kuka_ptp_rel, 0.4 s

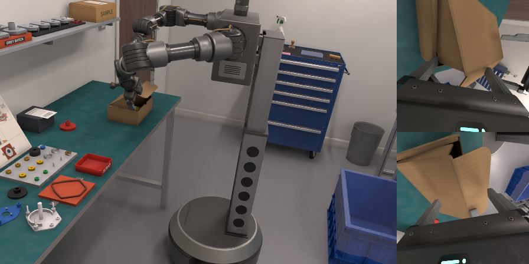R joints 89 14 -99 90 -65 12 84, 499 -16 173, -15 31 -94, -98 6 18, 110. L joints 84 38 -113 103 -26 12 -29, 488 88 135, -4 -71 -70, -6 -70 71, 110. Torso joints 851. Base. Camera 21 1706 791, 8 -90 -44, -98 -14 11

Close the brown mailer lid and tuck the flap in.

R: PTP_REL {A1 -0.81, A2 -1.14, A3 -0.39, A4 -1.51, A5 0.46, A6 -0.42, A7 -0.50}
L: PTP_REL {A1 -0.01, A2 0.03, A3 -0.01, A4 -0.03, A5 0.01, A6 0.06, A7 -0.03}
L: GRIP(110.0)
